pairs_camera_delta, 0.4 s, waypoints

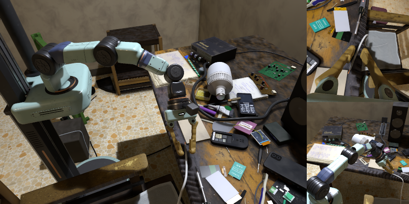R 95 138 618, 16 99 -5, -99 15 -4, 16. Camera 548, -8 -77 -64

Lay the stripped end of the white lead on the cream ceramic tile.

position x=+0 y=+3 z=-3 rotation rx=-0.4 ry=+0.1 rz=+0.1
